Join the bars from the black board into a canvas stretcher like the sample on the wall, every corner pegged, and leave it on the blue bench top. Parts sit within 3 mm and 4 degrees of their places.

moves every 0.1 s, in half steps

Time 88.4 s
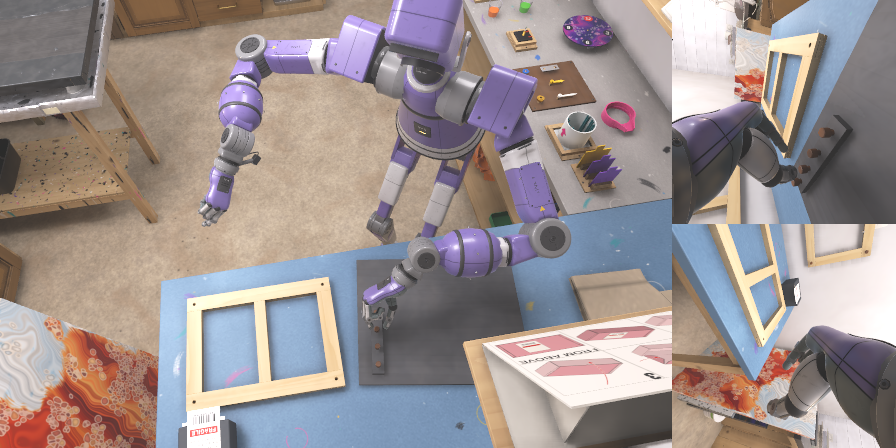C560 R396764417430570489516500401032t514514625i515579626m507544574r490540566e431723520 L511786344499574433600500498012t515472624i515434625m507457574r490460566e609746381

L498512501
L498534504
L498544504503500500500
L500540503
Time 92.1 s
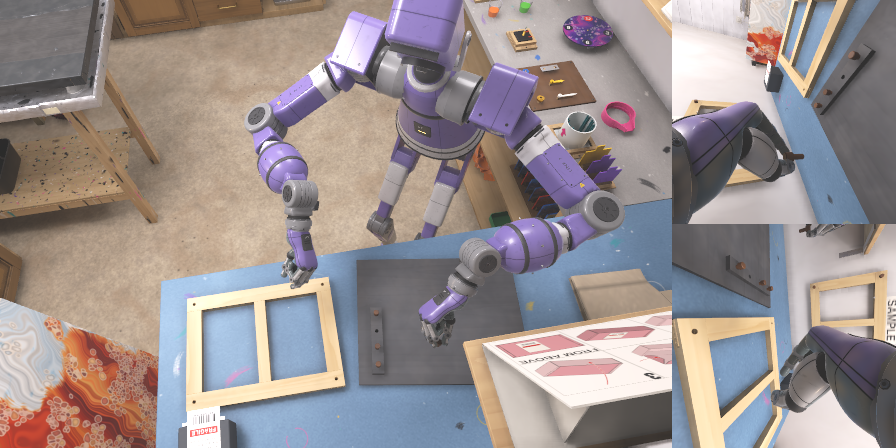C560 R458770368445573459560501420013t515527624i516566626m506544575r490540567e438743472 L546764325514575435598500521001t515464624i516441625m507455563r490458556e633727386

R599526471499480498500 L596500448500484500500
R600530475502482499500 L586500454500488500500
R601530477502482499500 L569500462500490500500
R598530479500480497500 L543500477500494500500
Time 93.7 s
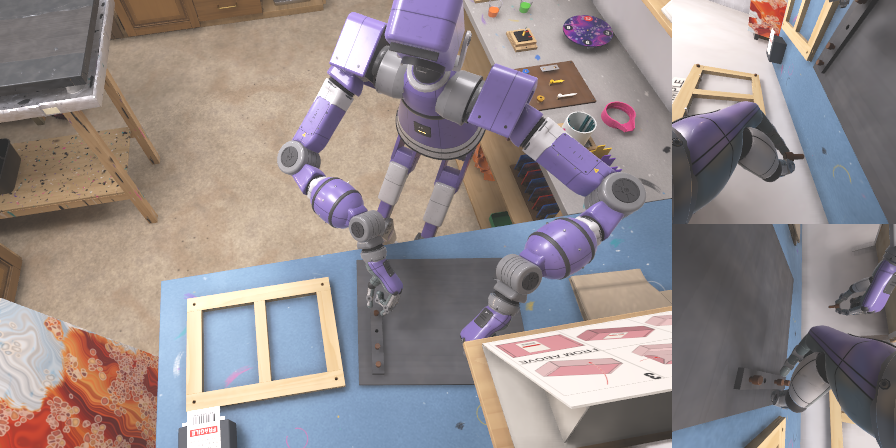C560 R511789355464575444584500446013t515527624i516566626m506544575r490540567e460754451 L567764314521575437595500532001t515464624i516441625m507455563r490458556e641720391

R501544504500498500500
R501532502
R500524500
R500516500
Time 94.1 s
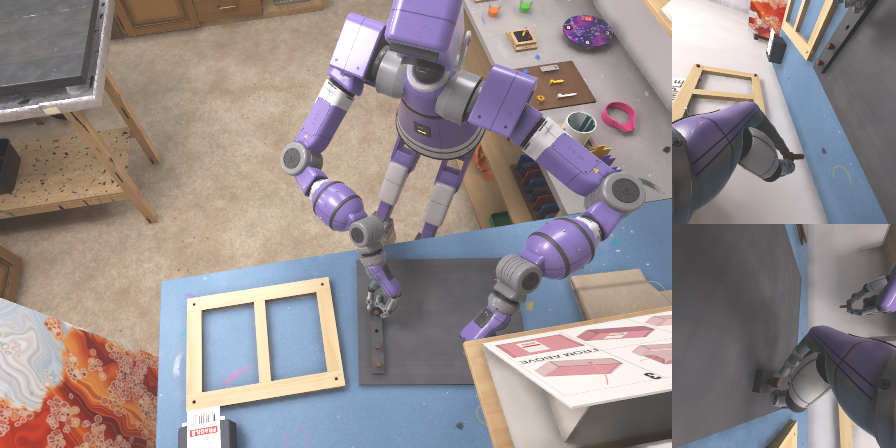C560 R511795355464574444585500447013t515527624i516566626m506544575r490540567e462757453 L567764314521575437595500532001t515464624i516441625m507455563r490458556e641720391

R500508500
hold
hold
Rt500502501i500497500
Rt500504500i500495500
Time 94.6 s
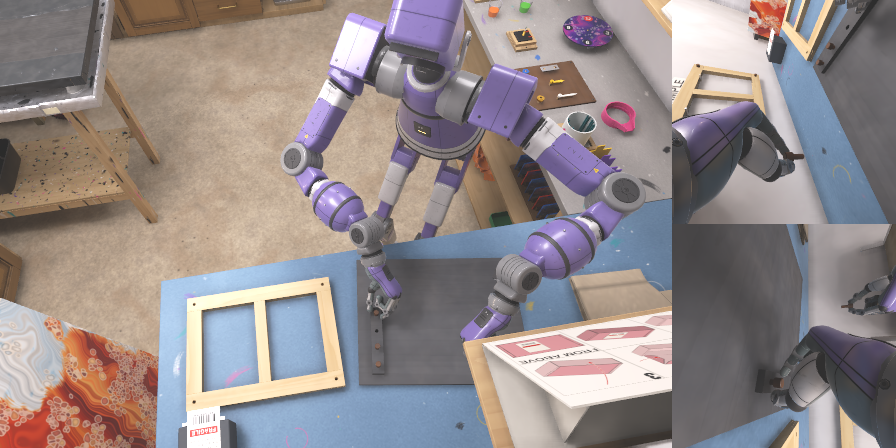C560 R511796356464574443585500447011t515528624i516565626m506544575r490540567e462758453 L567764314521575437595500532001t515464624i516441625m507455563r490458556e641720391

Rt500505500i500495500
Rt500505500i500494500
Rt500504500i501494500
Rt500504500i501494500
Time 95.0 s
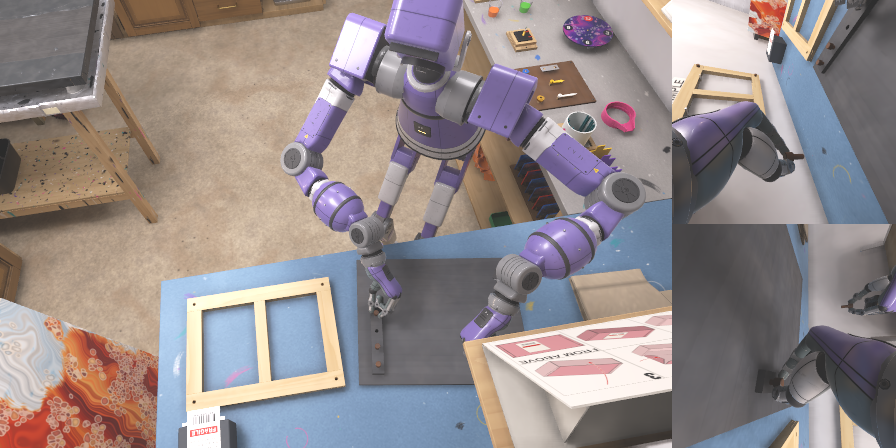C560 R511796356464574443585500447004t515532625i516559626m506543575r490540567e462758453 L567764314521575437595500532001t515464624i516441625m507455563r490458556e641720391

Rt500503499i500496499r500500499
Rt501509497i501491496m500500498r500500498
Rt502516494i503485493m500500497r500500497
Rt502517494i503484493m500500497r500500497
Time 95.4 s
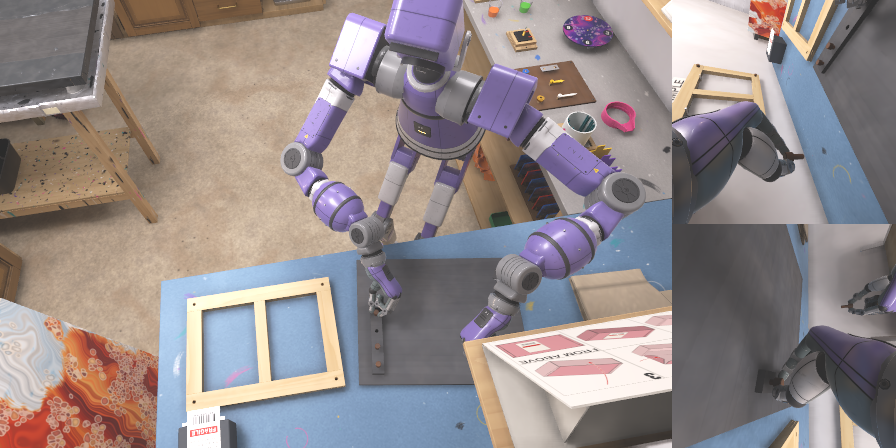C560 R511796356464574443585500447001t515534624i516557625m507544572r490540564e462758453 L567764314521575437595500532001t515464624i516441625m507455563r490458556e641720391

Rm500500497r500500497
R500492500i502484494m500500497r500500497
R500484500m500500497r500500497
R500472500m500500497r500501497
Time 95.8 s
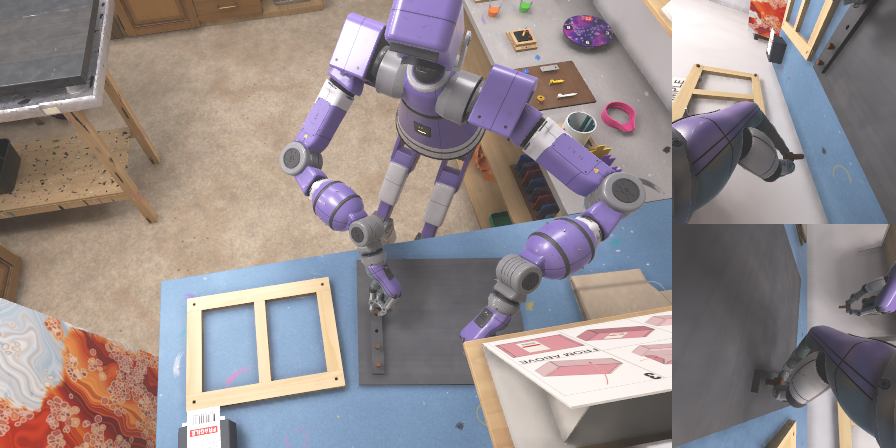C560 R511794356464574443585500447001t515534624i516557625m507544569r490541560e462757453 L567764314521575437595500532001t515464624i516441625m507455563r490458556e641720391

R498464501
R494444502500502500500m500500497r500501497
R485430509500504500500
R455440527500512500500m500500497r500501498
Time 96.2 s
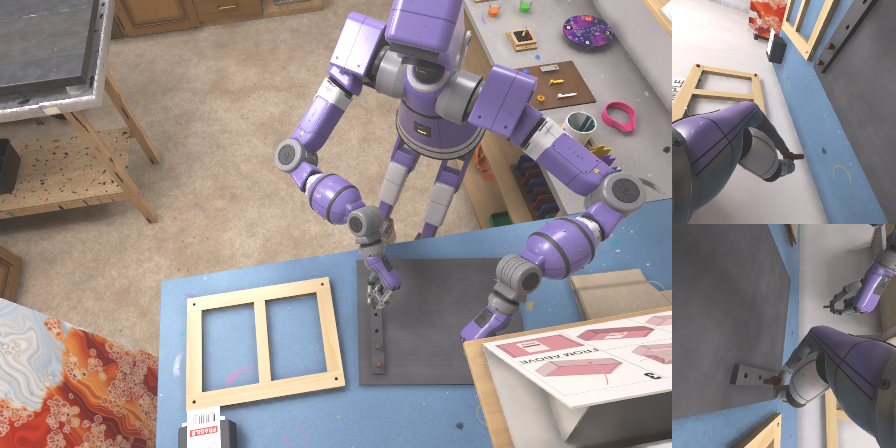C560 R509781357463574444583500445001t515534624i516557625m507544566r490542557e459753452 L567764313521575437595500532001t515464624i516441625m507455563r490458556e641720391

R426462545502518499500
R409484556500522500500m500501498r500501499
R403492558500522500500
R405500557500522500500e450490572
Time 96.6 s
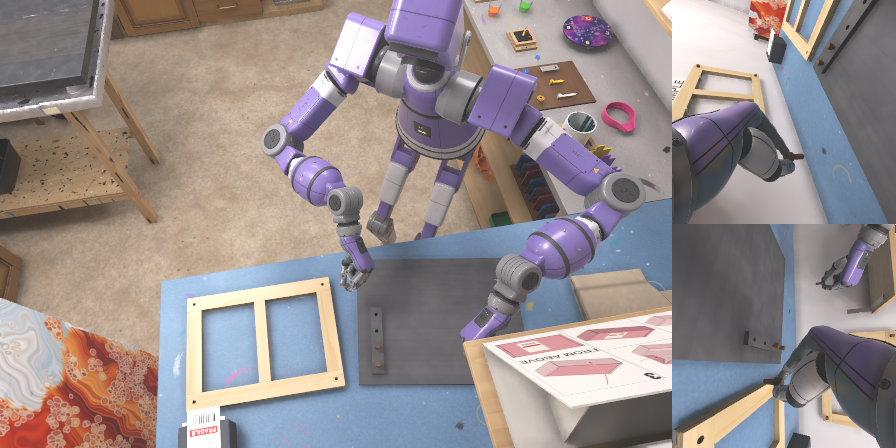C560 R490778369455574450574500433002t515534624i516557625m507545564r489543556e448752464 L566764314521575437595500532001t515464624i516441625m507455563r490458556e641720391

R409500556500522500500
R421500549500518500500
R441502535501514502500
R466500519
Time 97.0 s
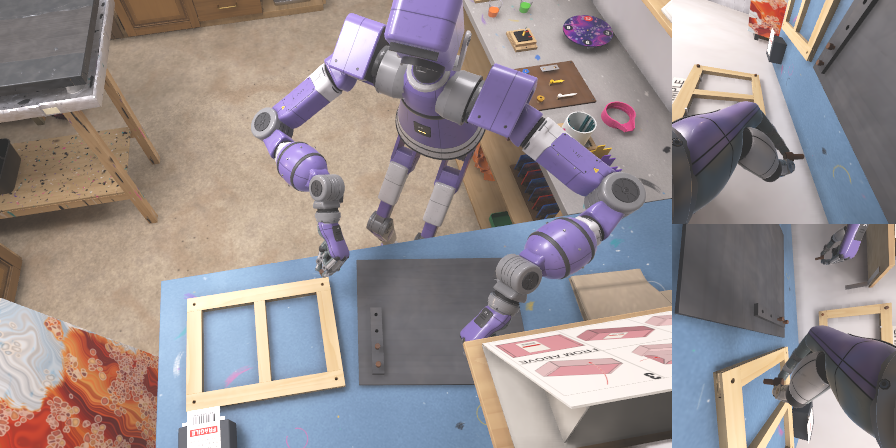C560 R475778379450574456565500424002t515534624i516557625m507545564r489543556e441750477 L566764314521575437595500532001t515464624i516441625m507455563r490458556e641720391

R489500506
hold
hold
hold
R500520497
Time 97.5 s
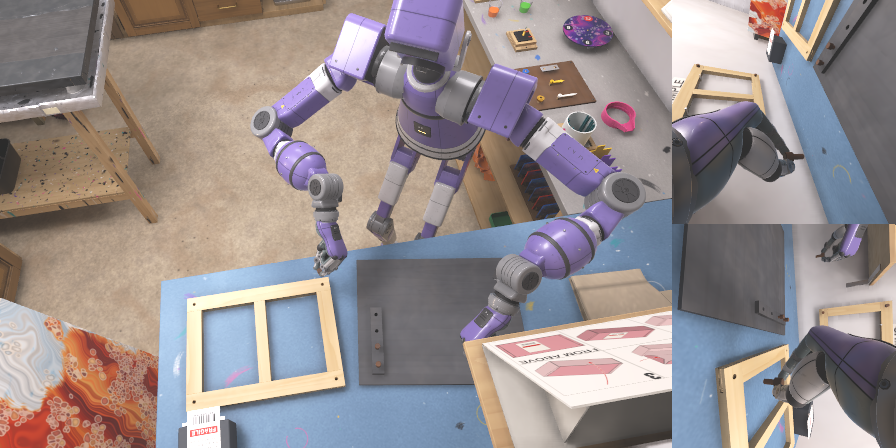C560 R474778379449574456565500424002t515534624i516557625m507545564r489543556e440749478 L567764314521575437595500532001t515464624i516441625m507455563r490458556e641720391

R501538494499500498500
R502550496
R502550496
R502544499
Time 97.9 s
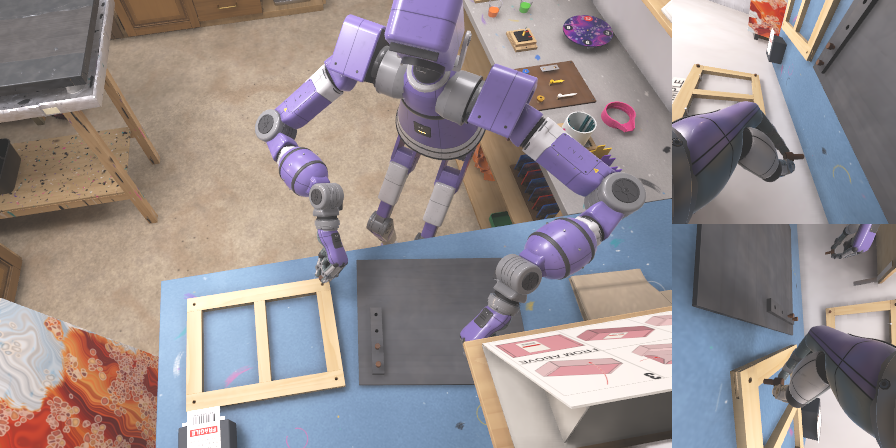C560 R475788378450574456565499424002t515534624i516557625m507545564r489543556e443754479 L567764314521575437595500532001t515464624i516441625m507455563r490458556e641720391

R500532500
R500516500
hold
hold
R500502500 Lt503484494m500500499r500499500
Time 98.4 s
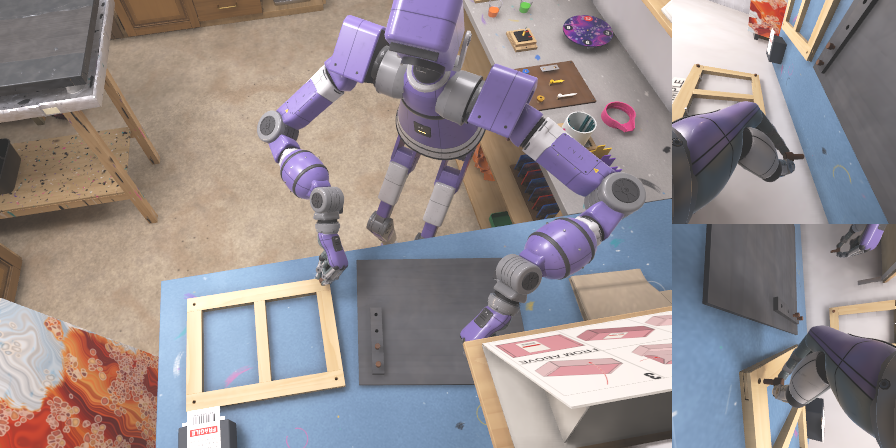C560 R475791378450574456565499424002t515534624i516557625m507545564r489543556e444755480 L567764314521575437595500532001t515464624i516441625m507455563r490458556e641720391

R500506500
R500510500
R500510500
R500510500
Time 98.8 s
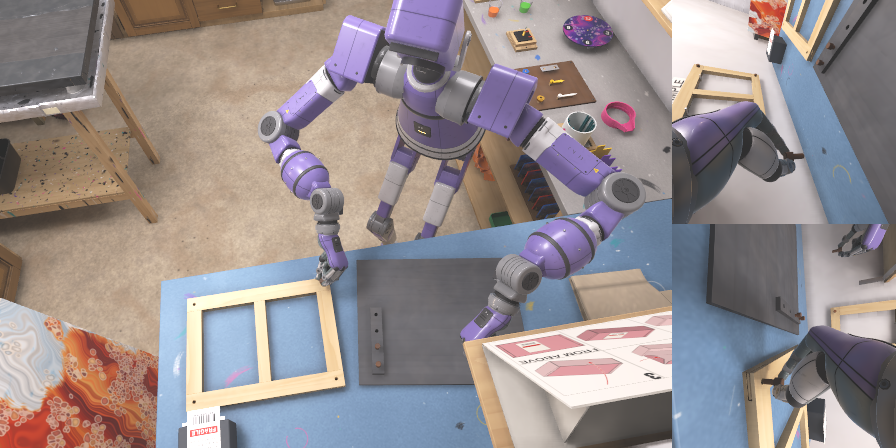C560 R475793378450574456565499424002t515534624i516557625m507545564r489543556e444756480 L567764314521575437595500532001t516464624i516441625m507455563r490457556e641720391

R500510500
R500508500
R500508500
R500510500
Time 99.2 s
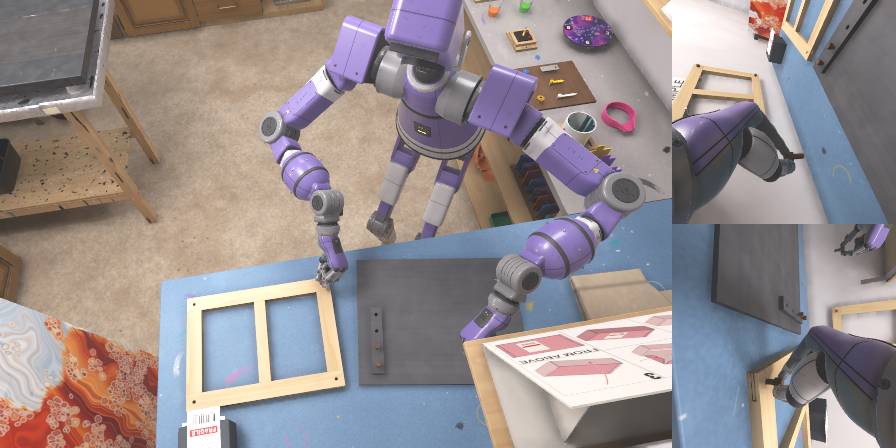C560 R475795378450574456565499424002t515534624i516557625m507545564r489543556e445757481 L567764314521575437595500532001t516464624i516441625m507455563r490457556e641720391

R500512500
R500510500
R500510500
R500510500
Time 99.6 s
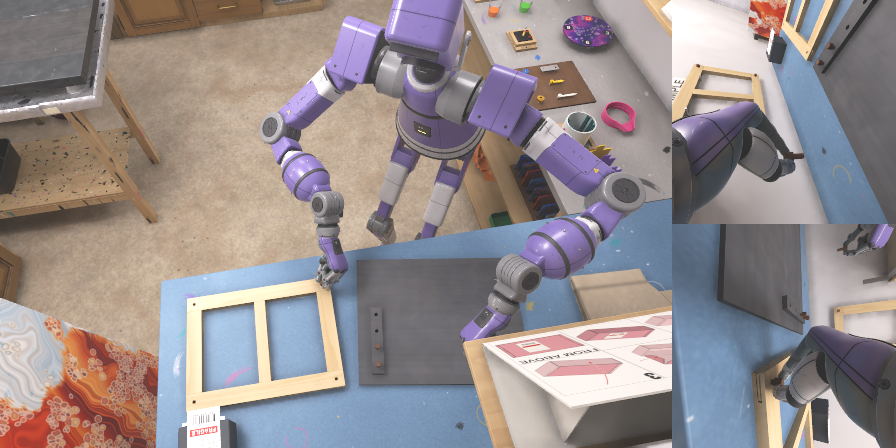C560 R475797378450574456565499424002t515534624i516557625m507545564r489543556e445758481 L567764314521575437595500532001t516464624i516441625m507455563r490457556e641720391

hold
hold
hold
Rt501508498i501492498
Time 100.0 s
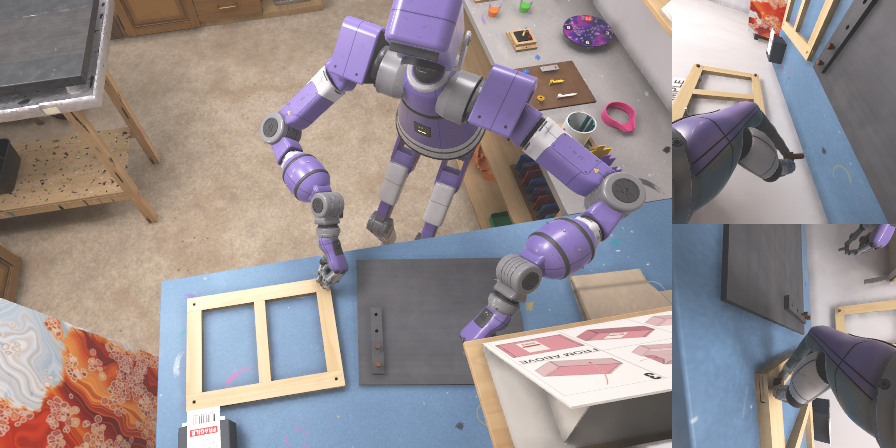C560 R475798378450574456565499424002t515534624i516557625m507545564r489543556e446758481 L567764314521575437595500532001t516464624i516441625m507455563r490457556e641720391

Rt500499500i500499500
Ri500501500
Rt500499500i500501500
Rt500499500i500502500
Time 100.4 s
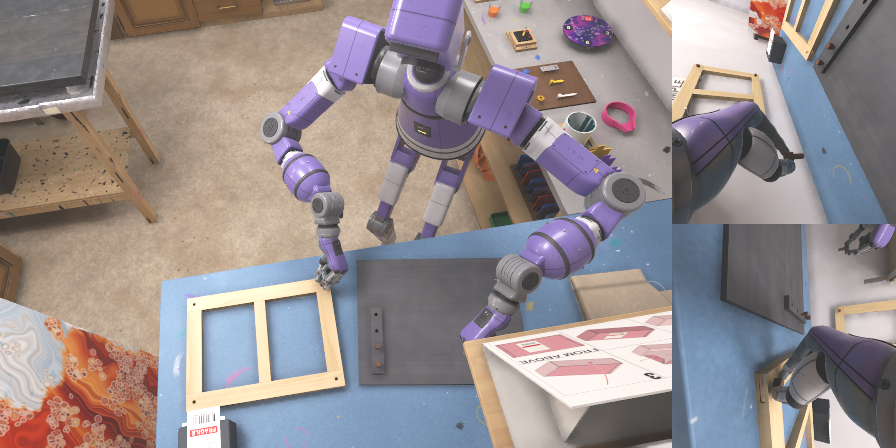C560 R475798378450574456565499424005t515532624i516559626m507545563r489543556e446758481 L567764314521575437595500532001t516464624i516441625m507455563r490457556e641720391

Rt500498500i499503500
Rt500494500i499508500m500500502r500499504
Rt500495500m500497505r500499505
Rt500498500i500504500r500499505
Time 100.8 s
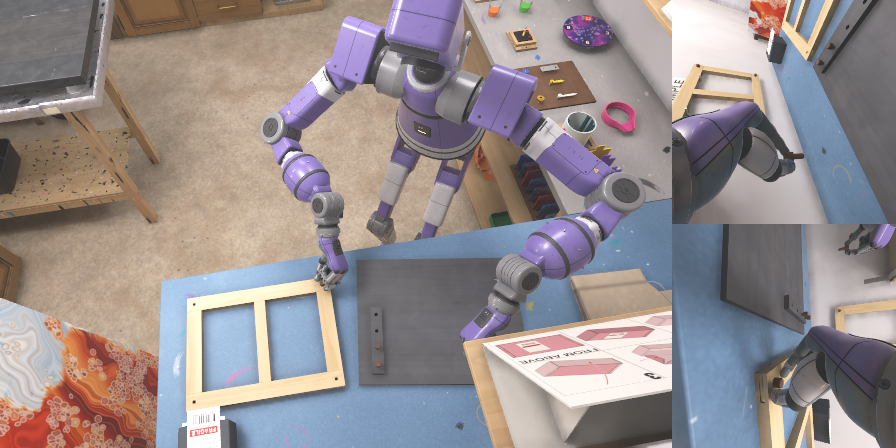C560 R475798378450574456565499424013t515527624i515565626m507544566r490542559e446758481 L567764314521575437595500532001t516464624i516441625m507455563r490457556e641720391

Rm500498505r500499505
R500496500m500500502r500499505
R500488500m500500502
R500478500m500500502
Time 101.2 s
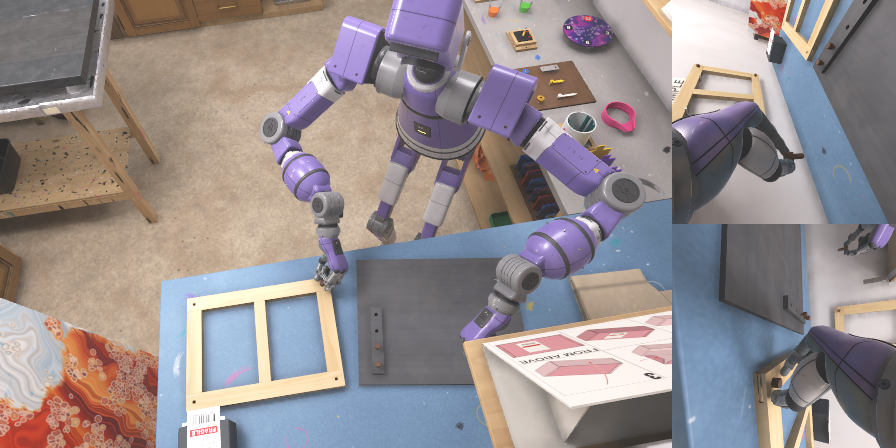C560 R475797378450574456565499424012t515527624i515566626m507542570r490541565e445757481 L567764314521575437595500532001t516464624i516441625m507455563r490457556e641720391

R500466500
R500450500m499500502 Lt501484495
R497432500m499501502e480468488
R490416500500504500500e476460483
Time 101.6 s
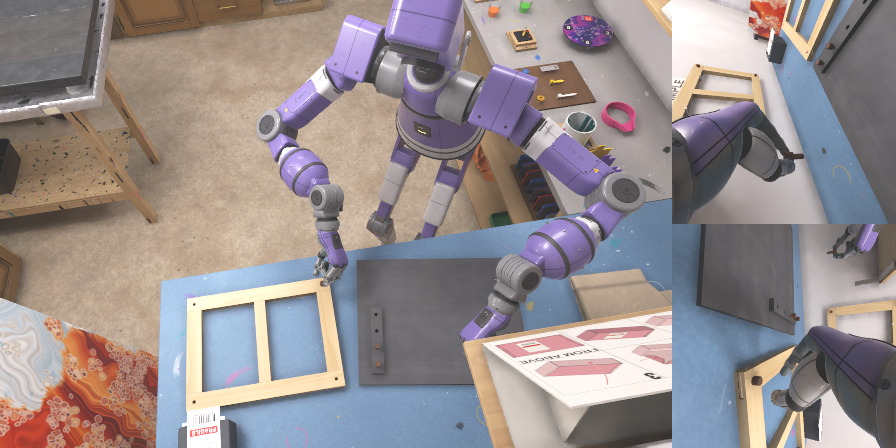C560 R474787378450574456565499424012t515527624i515566626m506542572r490541565e443753479 L567764314521575437595500532001t515464624i516441625m507455563r490457556e641720391

R476404501500512500500
R451410503500516500500m500501501 L487500500
R424432503501518502500m500501501 L462500500500504500500
R402456505500518503500 L432502500500508500500
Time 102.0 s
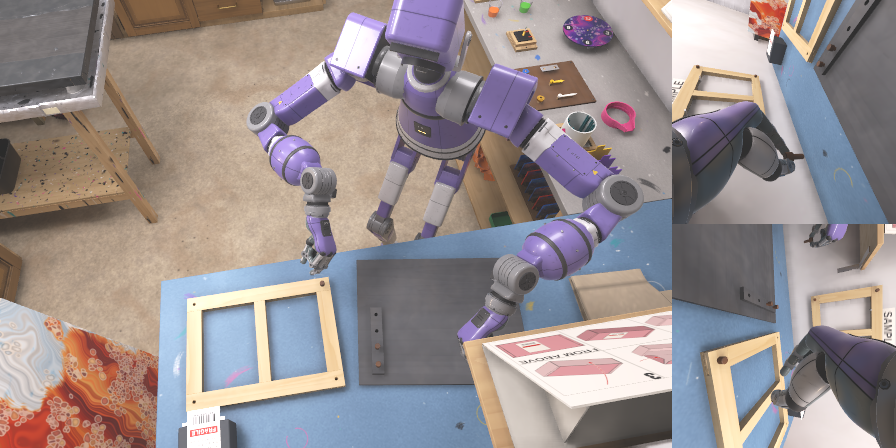C560 R465769379445574461558499418012t515527624i515566626m506543574r490541565e438745479 L563764314520575437595500531001t515464624i516441625m507455563r490457556e639722390

R392474508498518501500 L404504501500512500500e441536460
R391486514498518501500 L392506501499514498500e431536457
R391492519500518503500 L387508502497514500500
R393494525500518503500 L387512502498514501500
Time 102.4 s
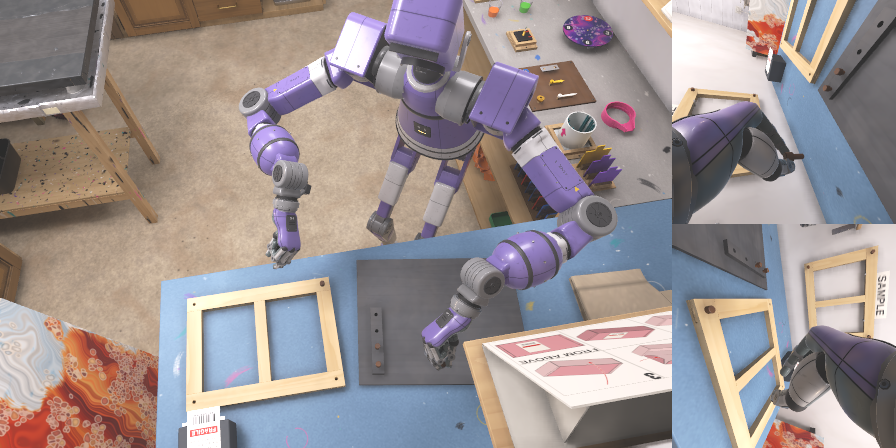C560 R442765382440573468547500411013t515527624i515566626m506543574r490541565e433739487 L542766314515574435598500522001t515464624i516441625m507455563r490457556e625730381

R393496532500518503500 L387514502500516500500
R396498543500518503500 L386518500500516500500
R402500553498518501500 L389520500500514500500
R411500562500518500500e491468563 L392520501498514501500
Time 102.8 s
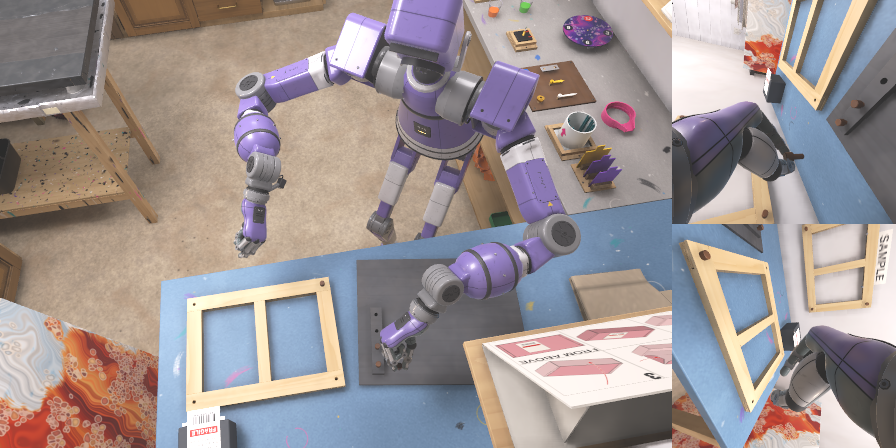C560 R420764391435572476535500406013t515527624i515566626m506543574r490541565e431735498 L518769314508575434599500511001t515464624i516441625m507455563r490457556e606736376

R417500570501518502500e493464566 L392524501498514501500
R422500579500520503500 L389528500498514501500
R427504582498518501500 L392530501500514500500
R433500577498516501500 L402528501498514501500
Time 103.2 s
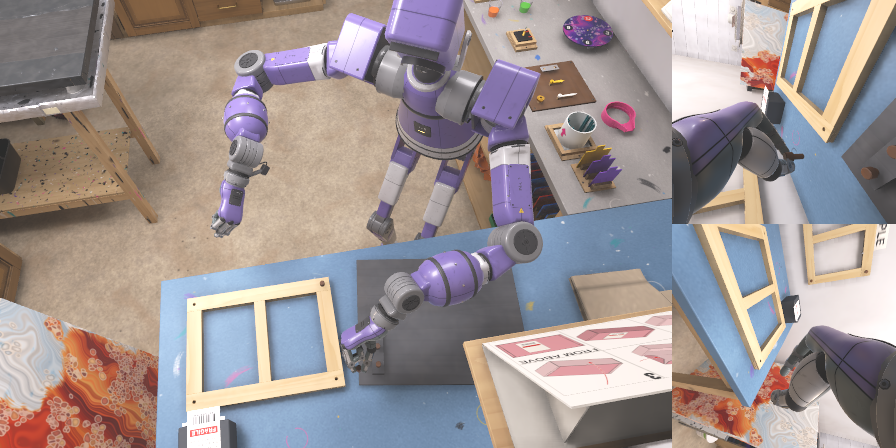C560 R404765408432571485522500402013t515527624i515566626m506543574r490541565e430727513 L494775314501575433600500501001t515464624i516441625m507455563r490457556e586739374

R450500562501514502500 L424522501498512501500
R468498540501510502500 L452516500
R486500518 L479508499
hold
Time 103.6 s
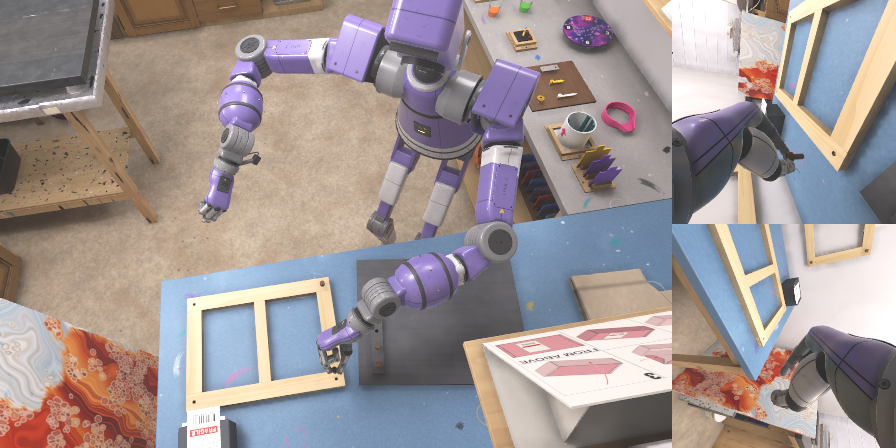C560 R396764417430571489515500401013t515527624i515566626m506543574r490541565e431723520 L483778315497574433600500496001t515464624i516441625m507455563r490457556e575740376

hold
hold
L500500500500502500500
L500502500
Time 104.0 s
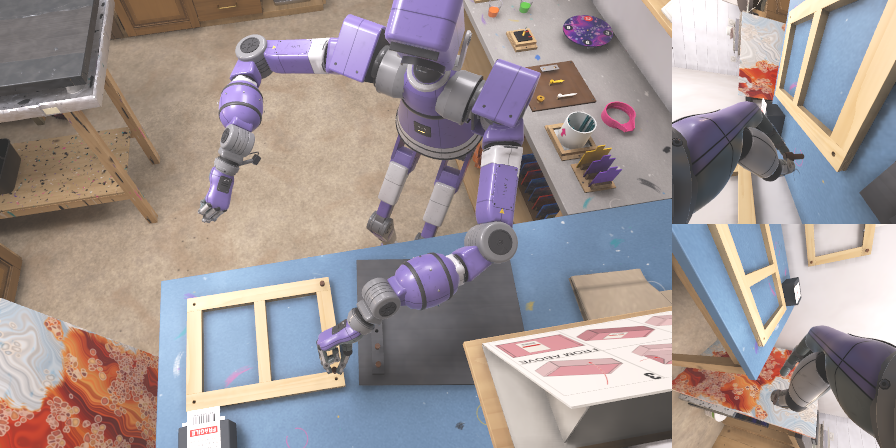C560 R396765417430571489515500401013t515527624i515566626m506543574r490541565e431723520 L483778315497574433600500495001t515464624i516441625m507455563r490457556e575740376

L502518499500500503500
L503536498
L502548496500500503500
L500548497500500503500
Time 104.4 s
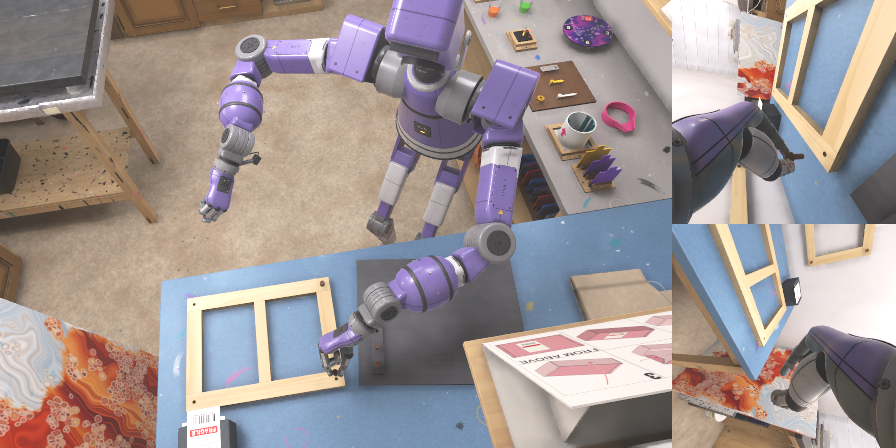C560 R396765417430571489515500401013t515527624i515566626m506543574r490541565e431723520 L483784314496574433600502495001t515464624i516441625m507455563r490457556e575742377

L500544500501500502500
L500530500
L500516500
hold
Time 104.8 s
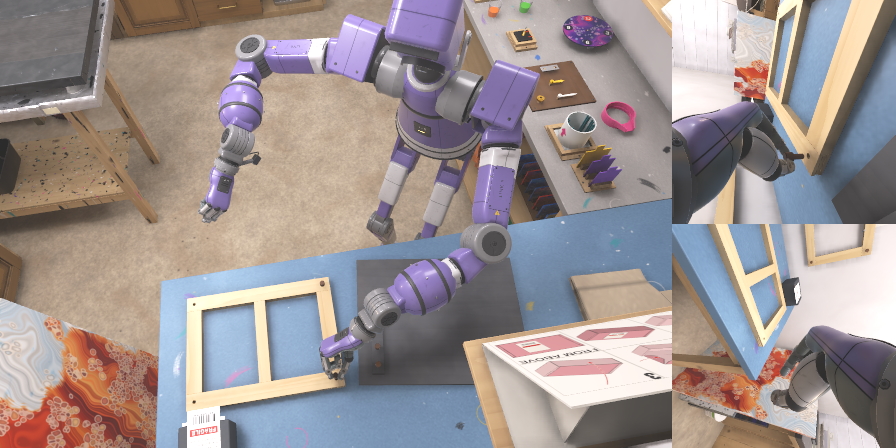C560 R396765417430571489515500401013t515527624i515566626m506543574r490541565e431723520 L483791314495574433600502495001t515464624i516441625m507455563r490457556e574745378

L500500500
hold
hold
L500504500
L500510500
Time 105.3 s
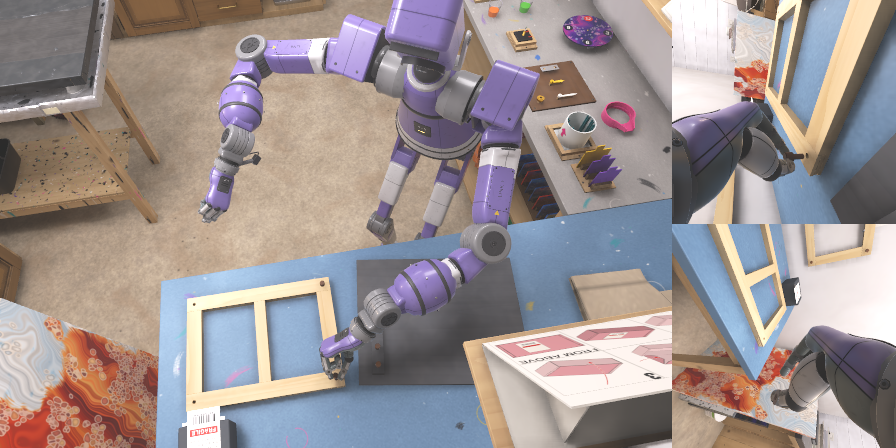C560 R396765417430571489515500401013t515527624i515566626m506543574r490541565e431723520 L483792314495574433600502495001t515464624i516441625m507455563r490457556e574745379

L500512500
L500512500
L500508500
L501508502
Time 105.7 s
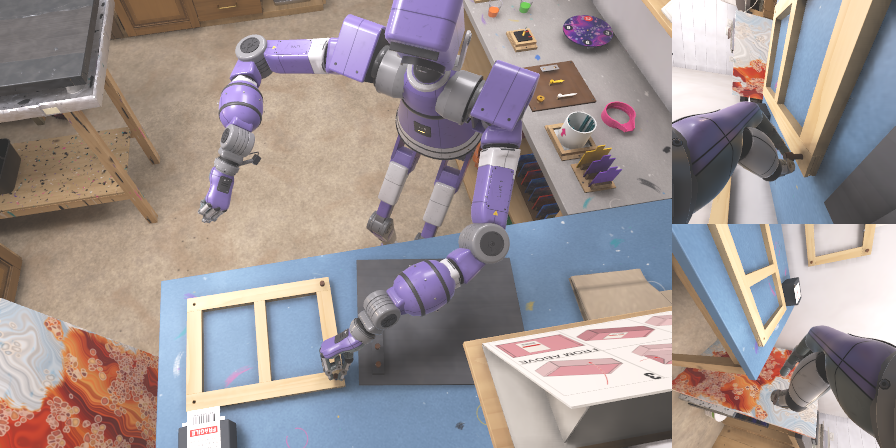C560 R396765417430571489515500401013t515527624i515566626m506543574r490541565e431723520 L483794314495574433600502495001t515464624i516441625m507455563r490457556e573746379

L502508499
L500510500
L500510500
L501512502
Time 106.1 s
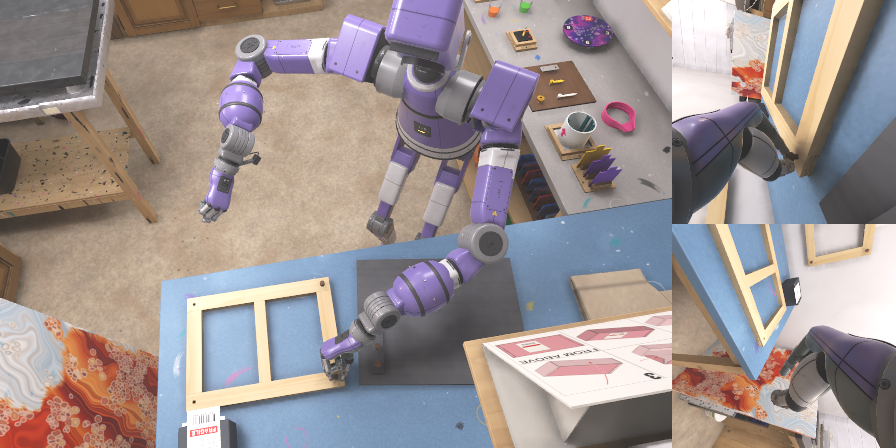C560 R396765417430571489515500401013t515527624i515566626m506543574r490541565e431723520 L483796314495574433600502495001t515464624i516441625m507455563r490457556e573747380

L500510500
L500510500
hold
hold
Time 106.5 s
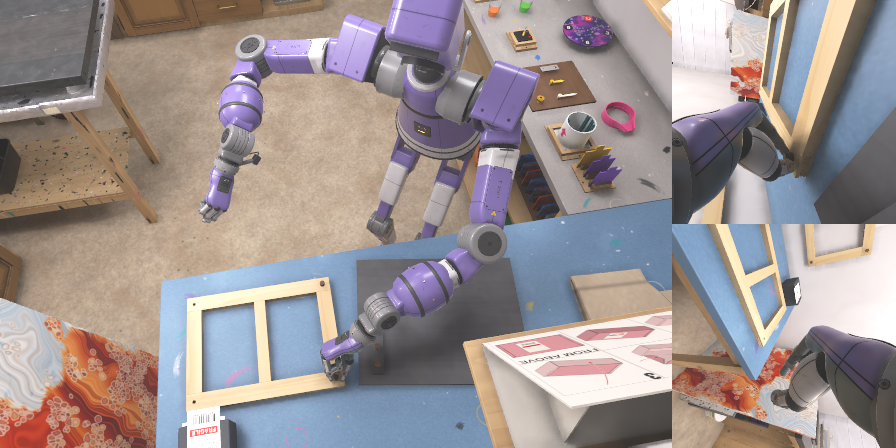C560 R396765417430571489515500401013t515527624i515566626m506543574r490541565e431723520 L483798314495574433600502495001t515464624i516441625m507455563r490457556e573747380

hold
Lt501492497i501508497
Lt501500500i500501500
Lt500501500i500499500
Lt500502500i500499500
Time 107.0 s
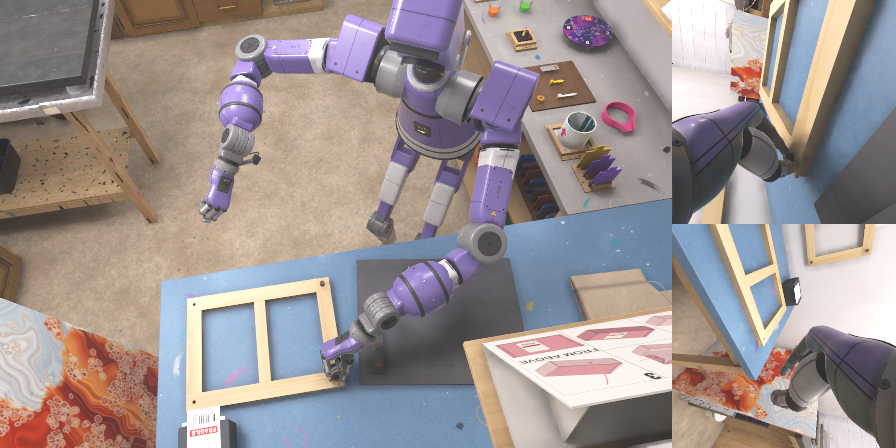C560 R396765417430571489515500401013t515527624i515566626m506543574r490541565e431723520 L483798314495574433600502495003t515465624i516440626m507455563r490457556e573747380

Lt500502500i500498500
Lt500503500i499498500
Lt500507500i499494500m500501504r500502504
Lt501507500i500496500r500503506
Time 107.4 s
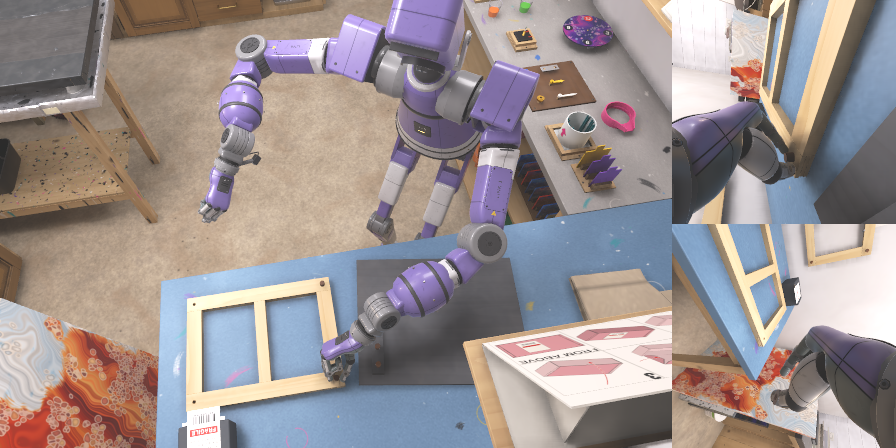C560 R396765417430571489515500401013t515527624i515566626m506543574r490541565e431723520 L483798314495574433600502495008t514469624i515437626m507456563r490457556e573747380

Lt501504500m499501508r500503507
Lr500501506
L500496500r500500504
L500488500m500500502
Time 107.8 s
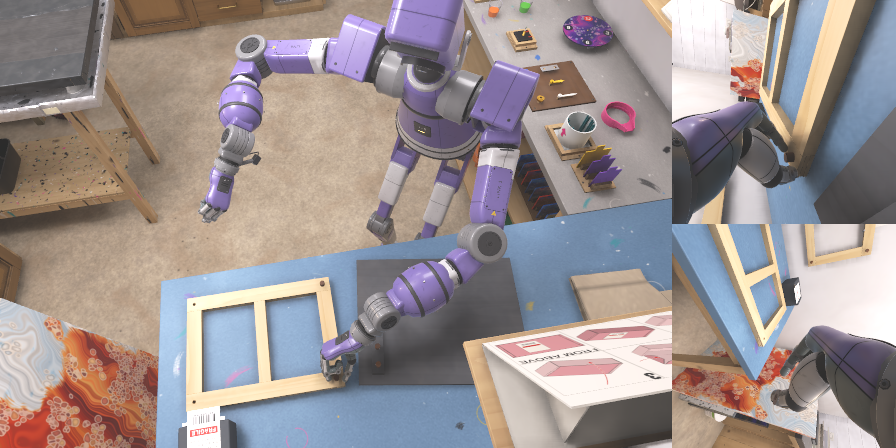C560 R396765417430571489515500401013t515527624i515566626m506543574r490541565e431723520 L484798314495574433600502495013t515473624i515434626m506457571r490460565e573747380

L500478500m500500502r500500501e507488489
L500466500m500500502r500500501
L503452500m500500502
L504434502
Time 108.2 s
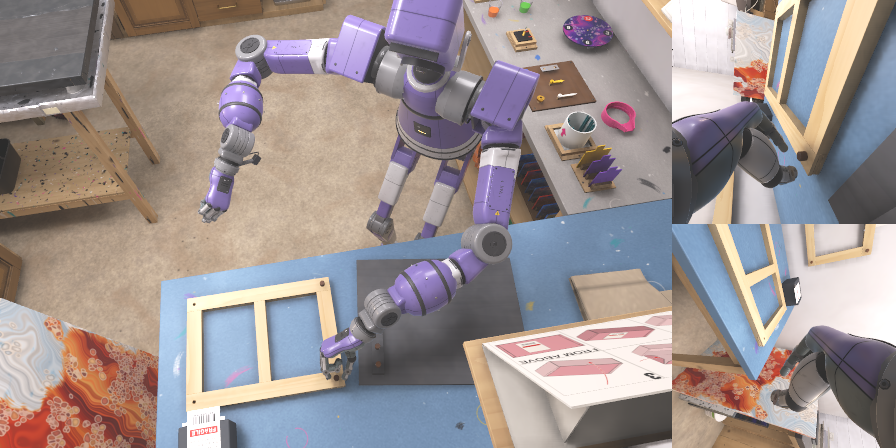C560 R396765417430571489515500401013t515527624i515566626m506543574r490541565e431723520 L484791314495574433600502495013t515473624i515434626m506457573r490460566e575744378

L526440508500496500500
L559460517500492497500
L587486524500488497500
L597506526500488497500
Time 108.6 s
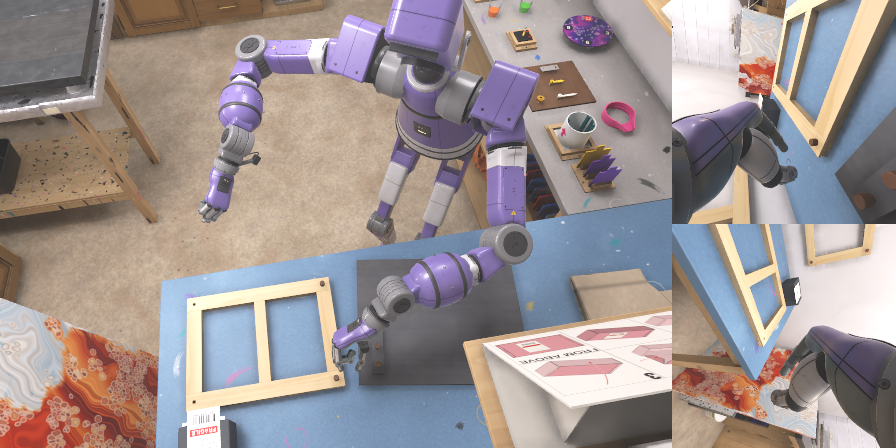C560 R396765417430571489515500401013t515527624i515566626m506543574r490541565e431723520 L494782317499574433600501500013t515473624i515434626m506457574r490460566e587743376

L588520525500490497500
L569520520500492497500
L545518513502494499500
hold
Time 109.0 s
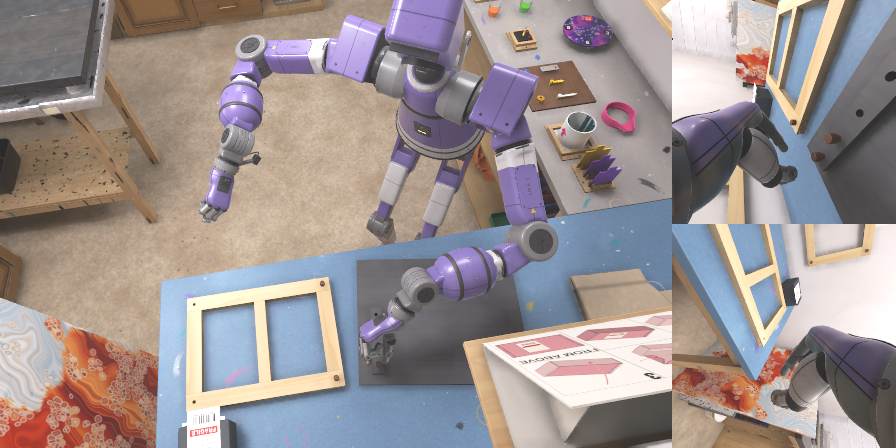C560 R396765417430571489515500401013t515527624i515566626m506543574r490541565e431723520 L509785321504574433600500506013t515473624i515434626m506457574r490460566e601745379

hold
L500500500
hold
L501512502
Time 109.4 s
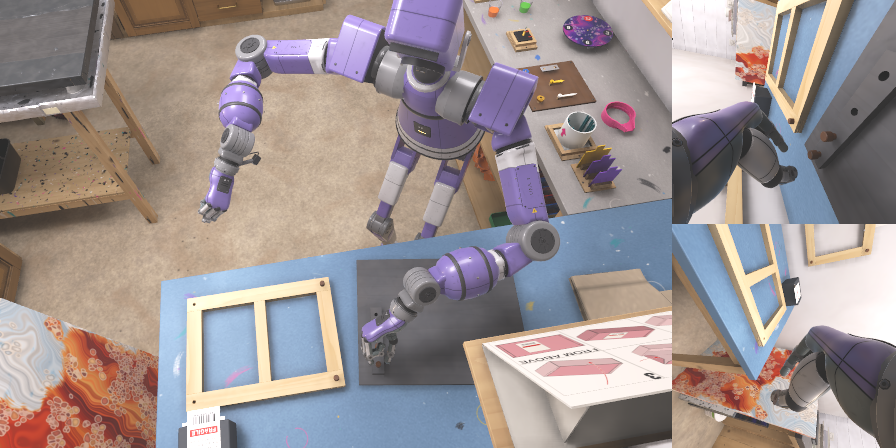C560 R396765417430571489515500401013t515527624i515566626m506543574r490541565e431723520 L510786321504574433600500506013t515473624i515434626m506457574r490460566e602746379

L501534502499500498500
L501548502
L501542502
L498528501
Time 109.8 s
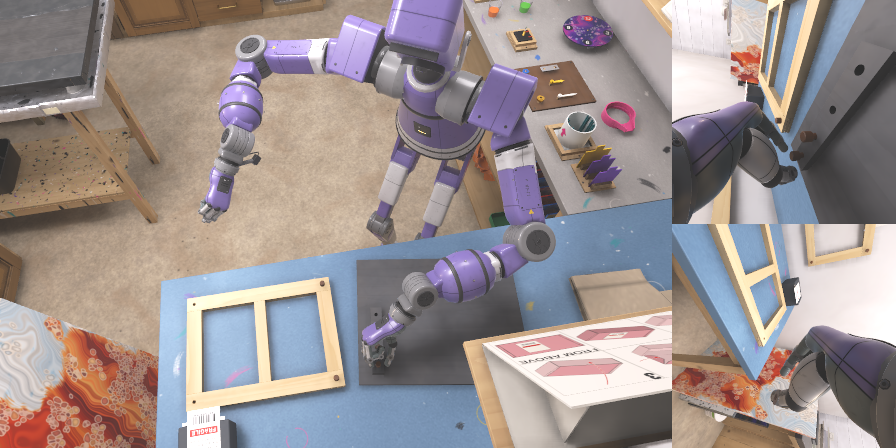C560 R396765417430571489515500401013t515527624i515566626m506543574r490541565e431723520 L510794322505574433600499506013t515473624i515434626m506457574r490460566e601749381

L498518501
L500512500
hold
hold
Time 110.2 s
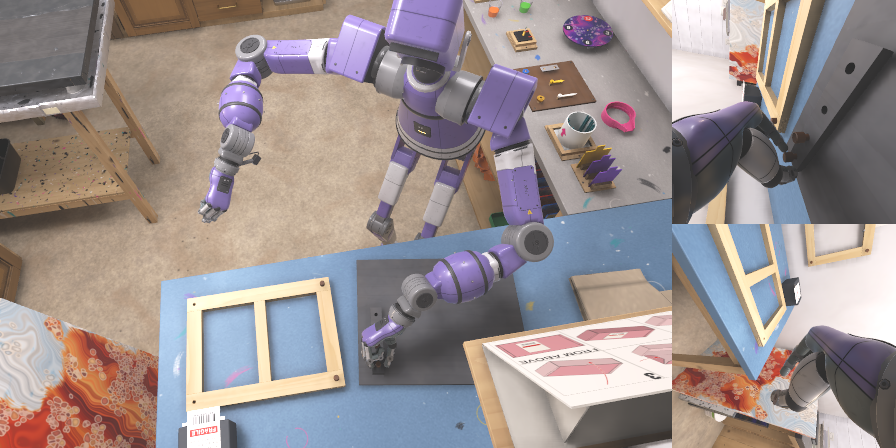C560 R396765417430571489515500401013t515527624i515566626m506543574r490541565e431723520 L510796322505574433600499506013t515473624i515434626m506457574r490460566e600750381

Lt500497500i500503500
Lt500495500i500505500
Lt500495500i500505500
Lt500496500i500506500
Lt500496500i501506500
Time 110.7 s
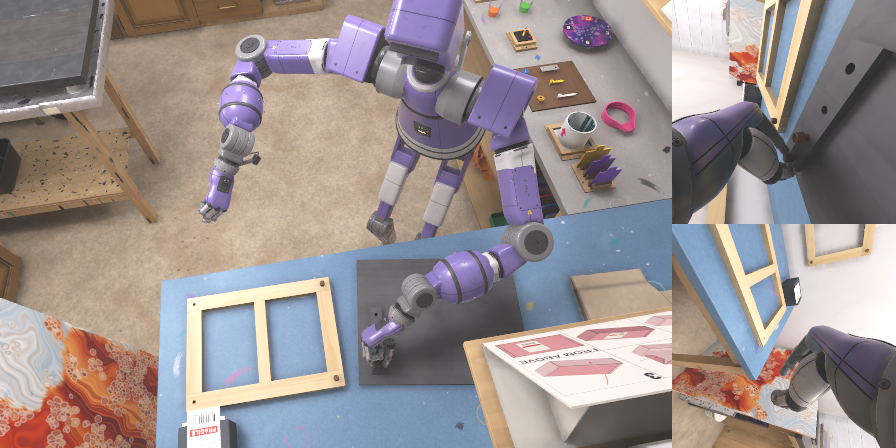C560 R396765417430571489515500401013t515527624i515566626m506543574r490541565e431723520 L510796322505574433600499506005t515468624i516439626m506457574r490460566e600750381

Lt500496500i501506500
Lt500498499i501504499
Lt500492497i501510496m500500499r500500498
Lt501485495i502516494m500500497r500500497
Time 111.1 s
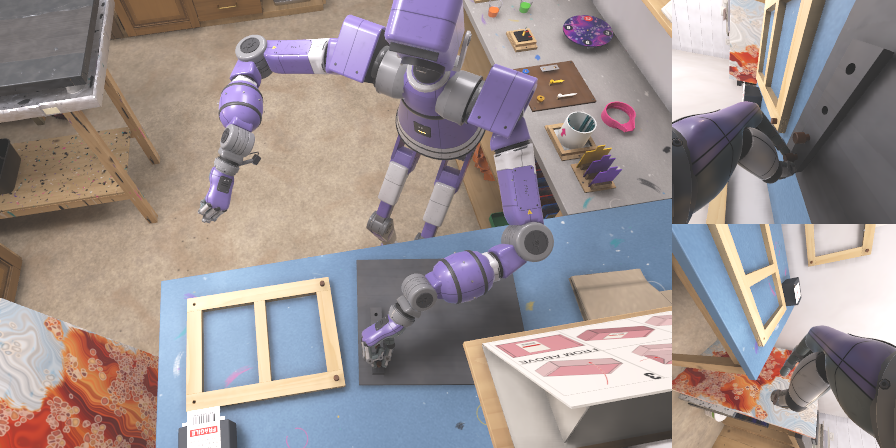C560 R396765417430571489515500401013t515527624i515566626m506543574r490541565e431723520 L510796322505574433600499506002t515467624i516442626m506457574r490460566e600750381

Lt502483494i503517493r500500497
R503500498 Li503517493m500500497r500500497
R520500487500496500500 L500492500m500500497r500500497
R542500470500490500500 L500484500t501484495m500500497r500500497
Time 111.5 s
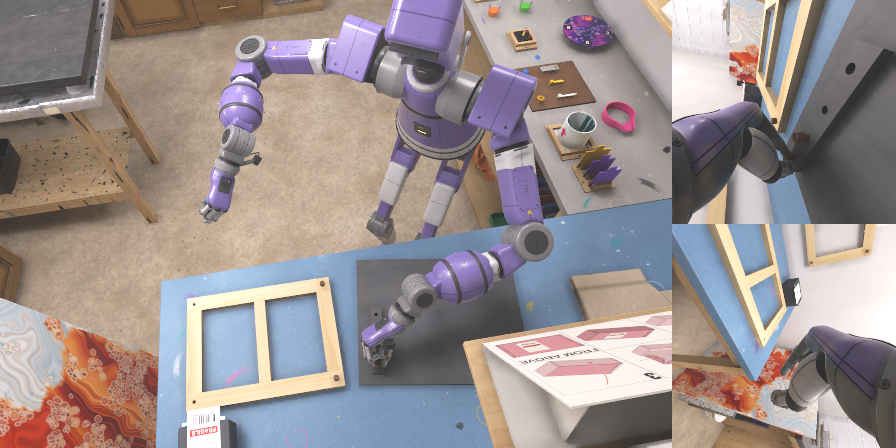C560 R398765416430571489516500401013t515527624i515566626m506543574r490541565e431723519 L510796322505574433600499506001t516465624i516443625m506457570r490460561e600750381

R567500453500486500500 L500472500m500500497r500500497e505484491
R583502440502482499500 L500462500e507478489
R594504435502482499500 L502442499m500500497r500499497e507472487
R592506436502482499500 L503422500500498500500e509468485
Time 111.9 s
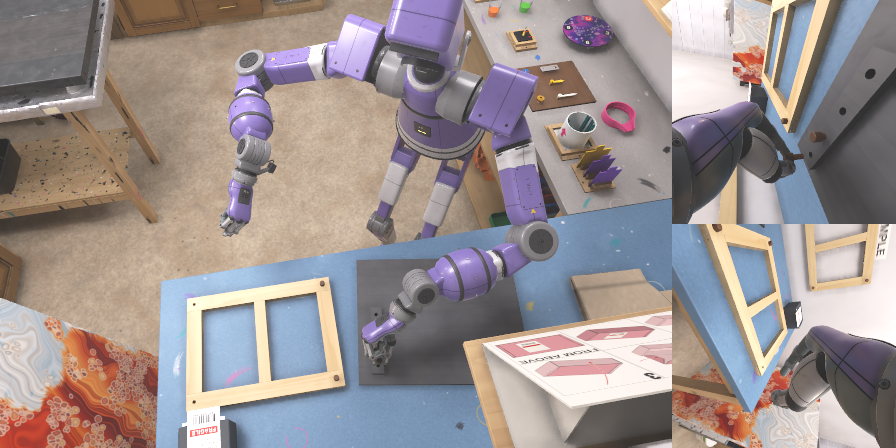C560 R414765404432571481527501404013t515527624i515566626m506543574r490541565e430730510 L510787322505574433600500506001t515466624i516443625m506456567r490459558e602746379

R594508435499480498500 L513406497500494500500m500500497e512462483
R592508433499480498500 L528400496500490500500m500499498r500499499
R589508436502480499500e509528430 L559420492500488500500
R592510436502480499500e513526426 L587446488500486500500
